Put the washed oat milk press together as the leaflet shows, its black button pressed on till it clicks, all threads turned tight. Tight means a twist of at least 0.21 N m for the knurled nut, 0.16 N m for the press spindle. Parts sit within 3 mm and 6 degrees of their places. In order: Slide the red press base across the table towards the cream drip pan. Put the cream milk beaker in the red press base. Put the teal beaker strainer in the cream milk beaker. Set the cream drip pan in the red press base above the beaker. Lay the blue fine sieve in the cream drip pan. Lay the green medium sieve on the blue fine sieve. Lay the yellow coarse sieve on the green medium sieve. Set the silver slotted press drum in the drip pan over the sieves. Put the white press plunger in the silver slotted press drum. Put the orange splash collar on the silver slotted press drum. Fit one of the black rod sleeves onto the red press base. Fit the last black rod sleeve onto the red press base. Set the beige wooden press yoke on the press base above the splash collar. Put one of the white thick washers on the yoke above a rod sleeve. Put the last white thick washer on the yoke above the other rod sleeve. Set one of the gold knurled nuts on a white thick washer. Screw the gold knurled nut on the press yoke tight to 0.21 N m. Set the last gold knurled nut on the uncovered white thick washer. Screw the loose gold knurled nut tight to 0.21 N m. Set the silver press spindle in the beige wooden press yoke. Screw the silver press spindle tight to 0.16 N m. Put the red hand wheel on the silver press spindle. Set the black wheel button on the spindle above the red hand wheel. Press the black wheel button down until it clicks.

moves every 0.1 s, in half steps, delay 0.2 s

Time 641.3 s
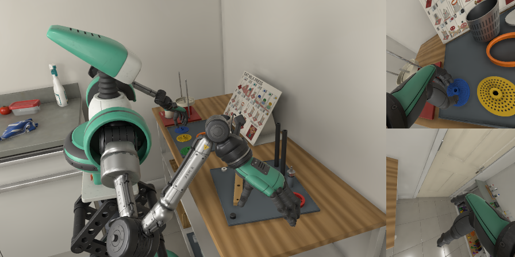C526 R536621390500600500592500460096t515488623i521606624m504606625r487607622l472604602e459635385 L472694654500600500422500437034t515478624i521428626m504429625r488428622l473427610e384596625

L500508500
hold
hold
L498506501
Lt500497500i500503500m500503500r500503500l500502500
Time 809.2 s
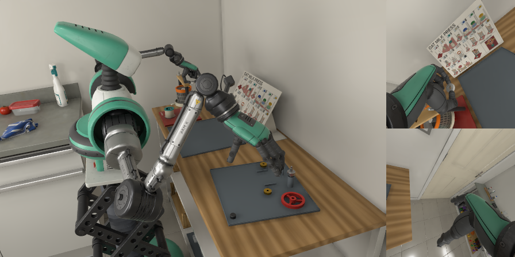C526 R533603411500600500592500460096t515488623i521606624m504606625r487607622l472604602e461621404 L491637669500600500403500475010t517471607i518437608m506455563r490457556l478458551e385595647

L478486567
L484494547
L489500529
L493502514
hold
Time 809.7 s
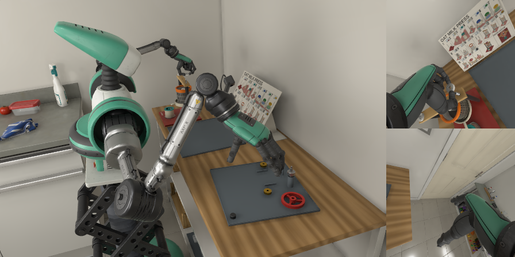C526 R533603411500600500592500460096t515488623i521606624m504606625r487607622l472604602e461621404 L485632689500600500403500475010t517471607i518437608m506455563r490457556l478458551e387597648

hold
hold
hold
L500502500
L498506496502500499500
L497508495503500501500
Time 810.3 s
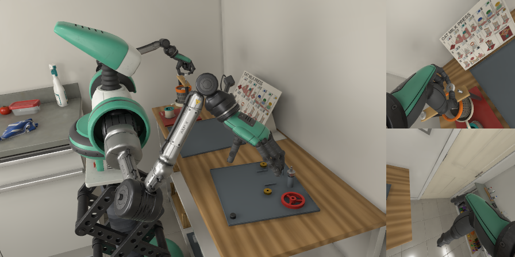C526 R533603411500600500592500460096t515488623i521606624m504606625r487607622l472604602e461621404 L484633690499600500403500475010t517471607i518437608m506455563r490457556l478458551e387597648

L497508493
L497508495503500501500
L497508497
L497510497
L498510496
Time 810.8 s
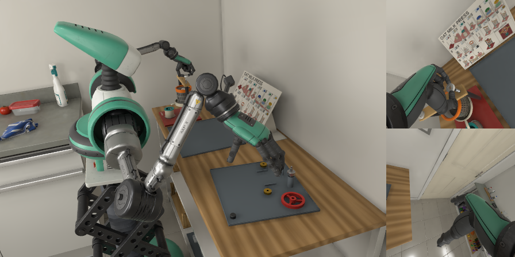C526 R533603411500600500592500460096t515488623i521606624m504606625r487607622l472604602e461621404 L483635689499600503403500475010t517471607i518437608m506455563r490457556l478458551e385596647

L499508498
L499508498501500502500
L499510498
L500510500
L500510500
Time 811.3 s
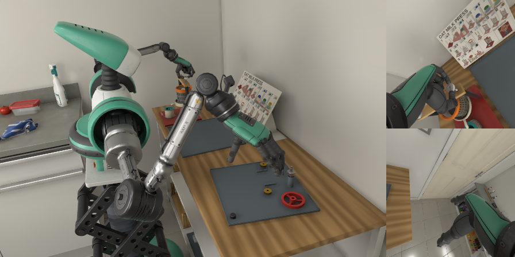C526 R533603411500600500592500460096t515488623i521606624m504606625r487607622l472604602e461621404 L483637689498600503403499475010t517471607i518437608m506455563r490457556l478458551e384595647

L500512500
L500512500
L500514500
L500512500
L501512502
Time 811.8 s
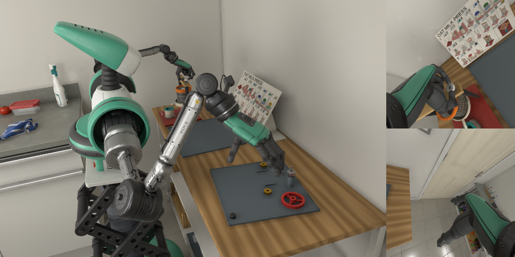C526 R533603411500600500592500460096t515488623i521606624m504606625r487607622l472604602e461621404 L483640688498600503403499475010t517471607i518437608m506455563r490457556l478458551e384595647

L501512502
L500512500
L500512500
L501512502
L500510500
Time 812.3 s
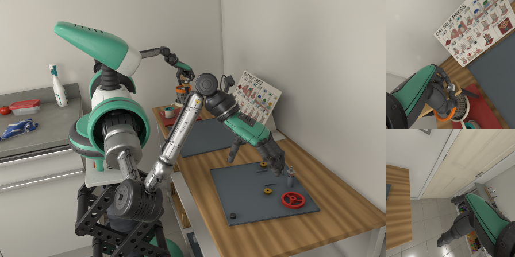C526 R533603411500600500592500460096t515488623i521606624m504606625r487607622l472604602e461621404 L483643688498600503403499475010t517471607i518437608m506455563r490457556l478458551e384595647

hold
L501504502500500500500
L501504502
hold
Lt500499499i500504499
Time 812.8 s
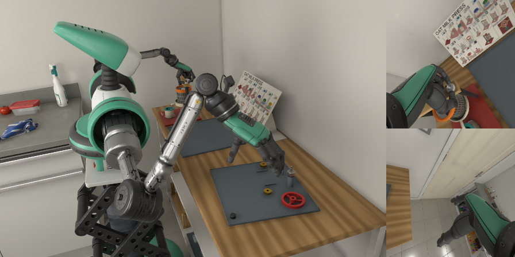C526 R533603411500600500592500460096t515488623i521606624m504606625r487607622l472604602e461621404 L483645688499600503403499475010t517471607i518437607m506455563r490457556l478458551e384595647

L502500499t500501500i500501500
Li500499500
Lt500502500i500498500
L500496500t500502500i500497500
L500490500t500503500i500497500
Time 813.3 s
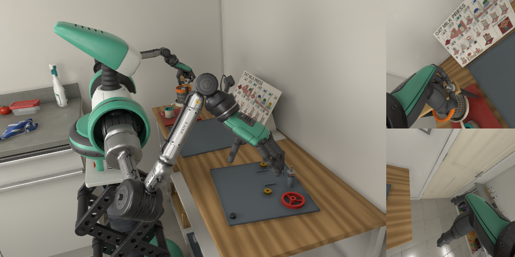C526 R533603411500600500592500460096t515488623i521606624m504606625r487607622l472604602e461621404 L483644688499600503403499475011t517472607i518437607m506455563r490457556l478458551e384595647

L501480502t499507500i499492500m500501504r500500503l500500502
L500468500t499505500m500501506r500501504l500501503
L500464500m500500507r500502507l501502506
L499470498m500500506l501502505
L500482500m500500505r500500504l500500503
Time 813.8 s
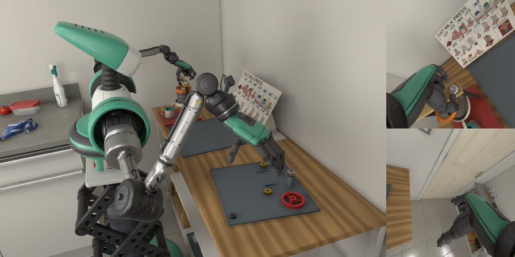C526 R533603411500600500592500460096t515488623i521606624m504606625r487607622l472604602e461621404 L483640688499600503403499475022t517479607i517428607m506456567r490458559l478459553e384595647

Lm500501504r500500502l500500502
Lr500500502l500500502
Ll501501502
Lr500500502
Lt500500501i500499502m500500501
Lt501505508i500492511m499499512
Lt502516516i501480517m498487534
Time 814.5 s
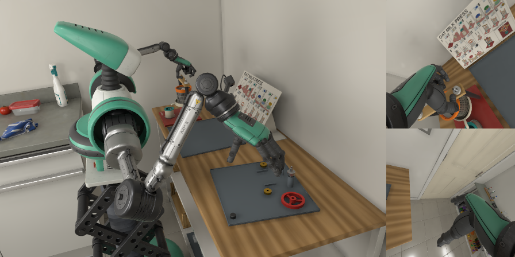C526 R533603411500600500592500460096t515488623i521606624m504606625r487607622l472604602e461621404 L483637688498600503403499475022t517479607i517427607m506457574r490459566l479461559e384595647

Lt500527515i504474514m499456547
Lt500528508i506477506m501442538
Lt498517501i506488500m502451518
Lt498508499i504495499m502472503
hold
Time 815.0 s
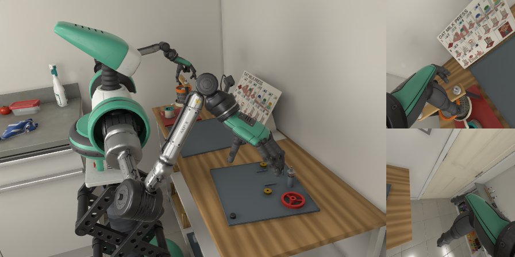C526 R533603411500600500592500460096t515488623i521606624m504606625r487607622l472604602e461621404 L483637688498600503403499475088t517507624i521397625m505411625r490459566l479461560e384595647

Lt499502500
Li500499500
hold
hold
hold
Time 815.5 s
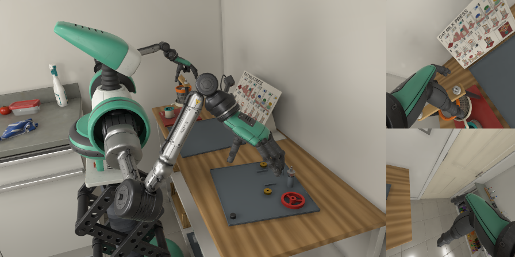C526 R533603411500600500592500460096t515488623i521606624m504606625r487607622l472604602e461621404 L483637688498600503403499475096t515513623i524394624m507393626r490459566l479461560e384595647

L508492479499498498500t500495501i500508501m500506499
L517486457t500489501i500512501m500511499
L533494428500496500500t500489501i500512501m500512500
L542506410500494500500t500487500i500512500m500513500
L548518399500494500500t500487500i500512500m500513500
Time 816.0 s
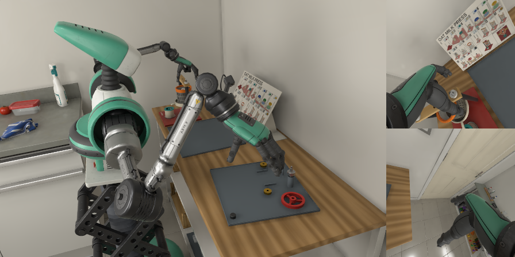C526 R533603411500600500592500460096t515488623i521606624m504606625r487607622l472604602e461621404 L486635683499600503404500474087t515505624i524404625m507401625r490459566l479461560e384594647

L548522399500494500500t500487500i500511500m500512500
L548526399498494501500t500486500i500511500m500512500
L549528400497494499500t500497500i500501500m500501500
L549530400499494498500t500494500i500503500m500502500r500500498l500500499
L549530400500494500500t500499500i500504500m500504500r500501500l500499500
